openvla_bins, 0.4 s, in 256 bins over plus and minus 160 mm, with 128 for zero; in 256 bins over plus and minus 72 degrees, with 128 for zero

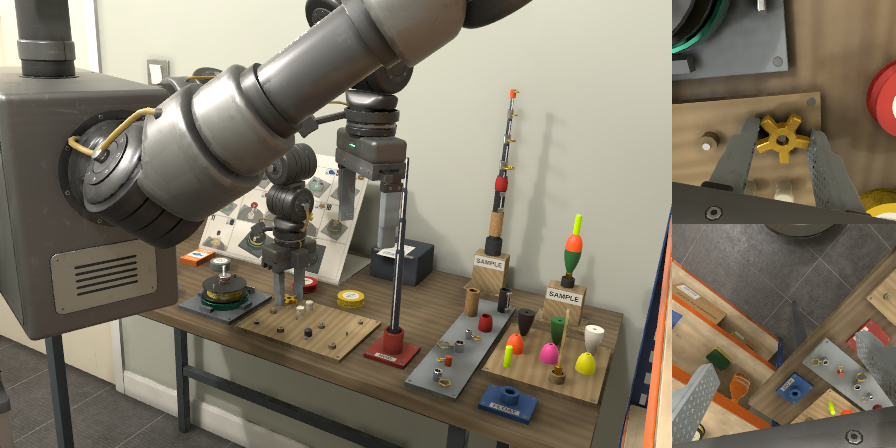R 39 0 802, -4 95 30, -40 -30 87, 110. L -99 153 1281, -3 95 31, 74 -19 65, 39. Camera 561, 4 -95 -31

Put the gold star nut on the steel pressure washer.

128 128 128 128 128 128 255 116 102 119 128 122 126 1
